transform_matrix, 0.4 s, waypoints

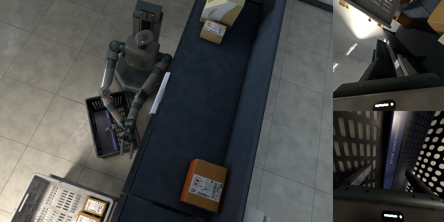R 690 -124 53, 10 -44 -89, 44 -78 44, 128. L 1038 140 808, 97 16 17, -3 80 -60, 70. Camera 1324 258 2612, -36 4 -93, -22 97 13
right matrix: 0.892 0.440 0.104 0.690 0.438 -0.784 -0.440 -0.124 -0.112 0.438 -0.892 0.053; gripper: 0.128
left matrix: 0.230 -0.029 0.973 1.038 -0.582 0.797 0.162 0.140 -0.780 -0.603 0.166 0.808; gripper: 0.070

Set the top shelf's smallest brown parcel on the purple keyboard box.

right matrix: 0.949 0.313 0.037 0.637 0.298 -0.849 -0.436 -0.165 -0.105 0.425 -0.899 0.196
left matrix: 0.230 -0.029 0.973 1.038 -0.582 0.797 0.162 0.139 -0.780 -0.603 0.167 0.808
